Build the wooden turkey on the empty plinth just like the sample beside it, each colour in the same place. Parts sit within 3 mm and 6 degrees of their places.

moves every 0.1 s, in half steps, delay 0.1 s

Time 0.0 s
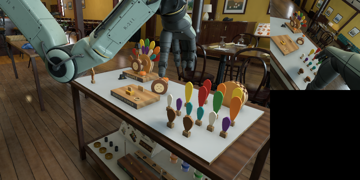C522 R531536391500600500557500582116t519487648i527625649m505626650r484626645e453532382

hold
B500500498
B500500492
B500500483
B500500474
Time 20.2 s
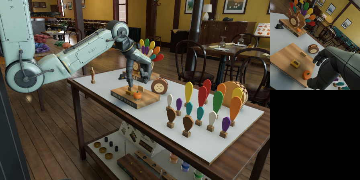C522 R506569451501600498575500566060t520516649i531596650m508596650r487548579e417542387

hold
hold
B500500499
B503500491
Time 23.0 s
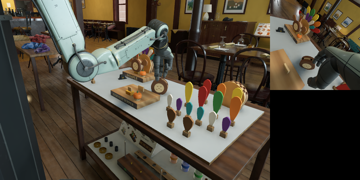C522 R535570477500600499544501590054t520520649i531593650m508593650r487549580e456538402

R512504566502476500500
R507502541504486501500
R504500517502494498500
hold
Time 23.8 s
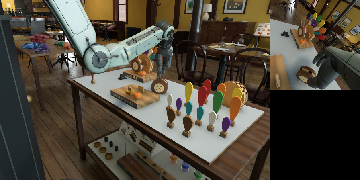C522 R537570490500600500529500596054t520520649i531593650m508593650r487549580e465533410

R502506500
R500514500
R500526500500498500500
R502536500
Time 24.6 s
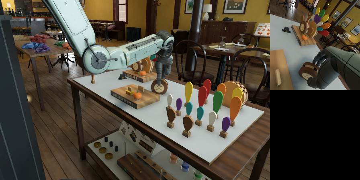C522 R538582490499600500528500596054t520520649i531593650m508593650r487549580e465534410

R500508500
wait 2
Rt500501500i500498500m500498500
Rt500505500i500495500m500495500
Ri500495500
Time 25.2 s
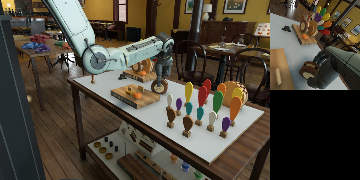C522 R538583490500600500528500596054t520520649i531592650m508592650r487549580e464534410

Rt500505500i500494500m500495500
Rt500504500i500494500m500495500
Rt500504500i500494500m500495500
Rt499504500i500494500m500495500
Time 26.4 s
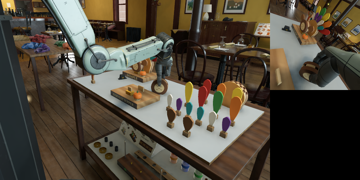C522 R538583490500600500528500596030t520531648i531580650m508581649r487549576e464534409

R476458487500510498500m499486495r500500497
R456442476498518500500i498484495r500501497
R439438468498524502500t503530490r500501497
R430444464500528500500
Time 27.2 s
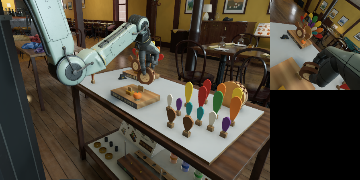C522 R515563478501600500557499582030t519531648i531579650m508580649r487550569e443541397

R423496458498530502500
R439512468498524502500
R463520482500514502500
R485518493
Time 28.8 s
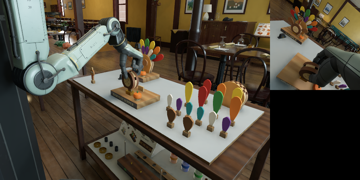C522 R497567468500600503579499562030t519531649i531579650m508580649r486551568e427542381

R500508500
R500508500
R500508500t505530490
R500508500
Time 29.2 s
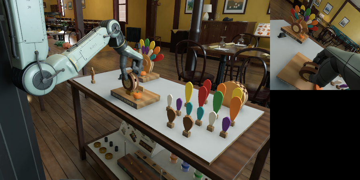C522 R497569468500600503579499562030t519531649i531579650m508580649r486551568e427542380

R500508500
R500508500
R500506500
R500504500
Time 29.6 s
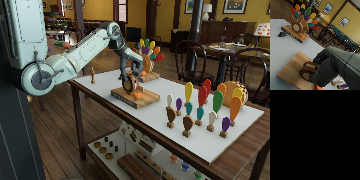C522 R497571468500600503579499562030t520531649i531579650m508580649r486551568e426542380

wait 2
Rt502519495i498490497m499492497
R500500500t500503500i500498500m500499500
Rt500499500i500501500m500501500
hold
Ri500501500m500501500
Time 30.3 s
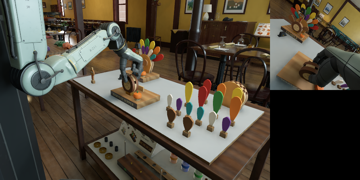C522 R497571468500600503579499562033t520529649i531580650m508581650r486551568e426542379

Rt500500499i500501500
Rt500497500i500504500m500504500
R500498500t500493500i500509500m500508500r500498505
R500490500t500491500i500510500m500510500r500499506
R502478500t500494500r501499506
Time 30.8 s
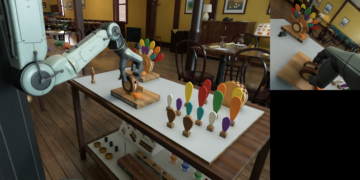C522 R497571468500600503579499562045t520524649i531588650m508588650r486550571e426542379

R506460499r501499506
R517448498r501499505
R543456493500502500500r500499504
R570470491
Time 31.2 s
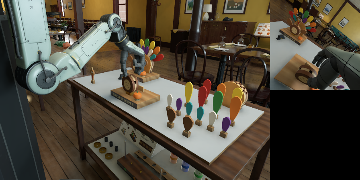C522 R500562467500600503579498562055t520519649i531592650m508593650r487549578e429542383

R589484487
R600494485498502500500
R606496483498504500500
R608496483
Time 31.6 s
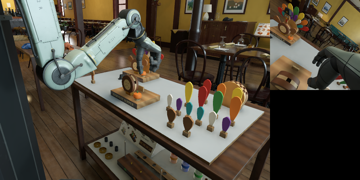C522 R520559464499600502580499561055t520519649i531592650m508593650r487548579e438542392

R608496485
R608498485498504498500
R608498483
R606498483
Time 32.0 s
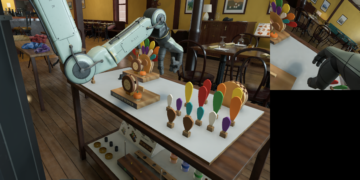C522 R544558461499600502581500559055t520519649i531592650m508593650r487548579e454539399

R606498485500504498500
R608496485
R608498485498502498500
R606498485498504498500
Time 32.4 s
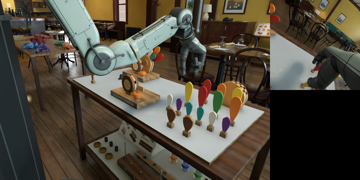C522 R569558457499600501582500558055t520519649i531592650m508593650r487548579e471533403

R603498486
R602498486498502498500
R600498485
R597498487499504496500
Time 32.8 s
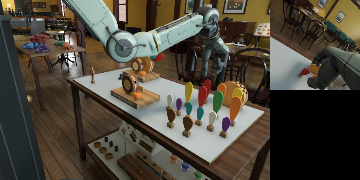C522 R592557453499600500583501556055t520519649i531592650m508593650r487548579e489522406

R586502490
R574506492
R567508492500502498500
R555510494
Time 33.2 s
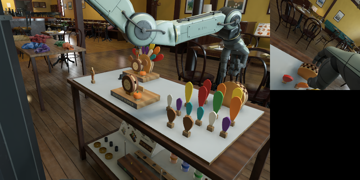C522 R611558450499600500584501555055t520519649i531592650m508593650r487548579e504509407

R538510496
R520508500
hold
hold
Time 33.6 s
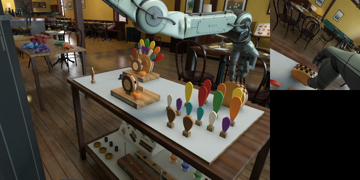C522 R618559449499600500584501554055t520519649i531592650m508593650r487548579e512499407

hold
R500508502t500502500i499498500m500499500
R499518504t500503500i499497500
R501530506t500508499i499495499m500496499r500500498
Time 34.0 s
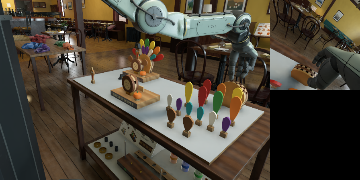C522 R618561449500600500584500554053t520520649i531591650m508592650r487548579e512500407

R501538504500500498500t500501500i500499500m500499500r500500501
R500542502i500501500r500500501
R500540500
R500530500
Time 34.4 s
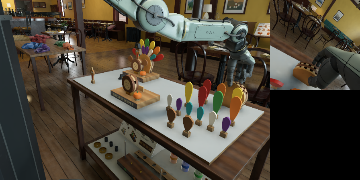C522 R618569450500600500584500554049t520522648i530590650m508591650r487548580e513499408

R500520500
R498510500
hold
hold
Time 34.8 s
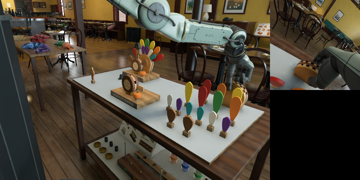C522 R618573450501600500584499554050t520522649i530590650m508591650r487548580e514497408

hold
Rt500502500i500498500m500498500
Rt500505500i500494500m500495500
Rm500495500
Rt500504500i500494500m500495500
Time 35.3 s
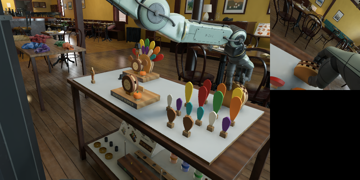C522 R618573450501600500584499554043t520525649i530586650m508588650r487548580e514497408

Rt500504500i500494500m500495500
Ri500494500m500495500
Rt500504500i500494500m500495500
Rt500504500i500500499m500495500
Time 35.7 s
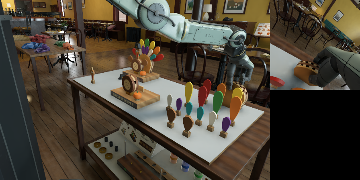C522 R618573450501600500584499554033t520529649i530579650m508581650r487548580e514497408

Rt500499500m500495500
Rt500501500i500498500m500499500
Rt501512497i500492499m500495498r500500498
Rt502524494i499487497m499491496r500500496
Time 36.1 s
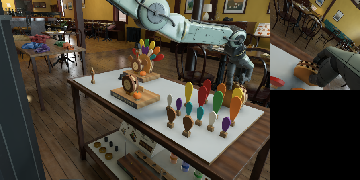C522 R618573450501600500584499554031t520529649i531579650m508579650r487548580e514497408

Rt503531490i498484495m499487494
R500490500m499487494r500500496
R498476502t503530490i498483495m499486494r500500497
R491454502r500500497
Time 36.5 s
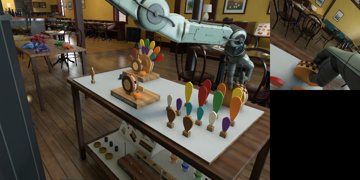C522 R618572450501600500584499554027t520532648i531577650m508578649r487549575e513498408

R485440505r500501497
R478430505500498500500
R472426508r500501497
R465424511
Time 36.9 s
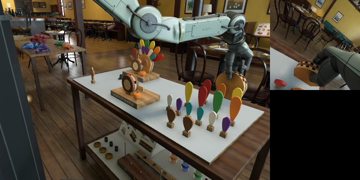C522 R614559451501600500584499555027t520532648i531577650m508578649r487549571e508504407

R454422514500498502500r500501497
R443418518
R432428520500498502500
R423442522500496502500r500501499
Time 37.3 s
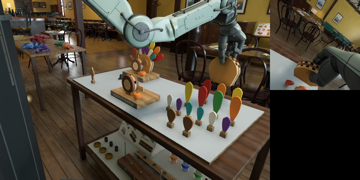C522 R603542455501600500583499555027t520532648i531577650m508578649r487551568e502510408

R410462525500496502500
R402482527500496502500
R399500529500496502500
R399510529500496502500
